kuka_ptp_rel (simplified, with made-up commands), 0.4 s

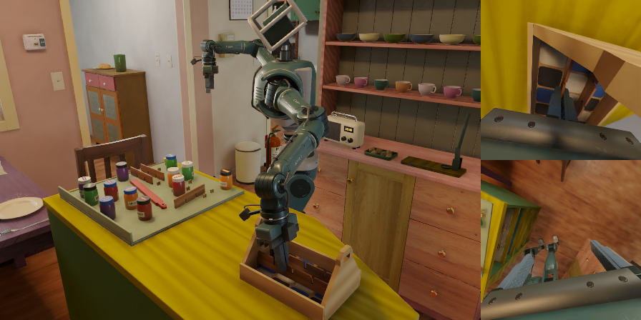R joints 139 62 -124 109 -67 94 -138, 399 -310 302, 0 0 -100, 0 -100 0, 110. L joints 100 113 -118 51 86 -72 -95, 32 810 53, -17 12 -98, -60 -80 0, 3. Torso joints 474. Base. Camera 54 1612 624, 9 -93 -34, -100 -10 -1

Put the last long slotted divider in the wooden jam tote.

R: PTP_REL {A1 -0.02, A2 -0.06, A3 0.01, A4 -0.02, A5 0.02, A6 -0.01, A7 0.03}
L: PTP_REL {A1 2.34, A2 -0.93, A3 -4.60, A4 -1.69, A5 1.48, A6 2.04, A7 -0.37}
L: GRIP(0.0)
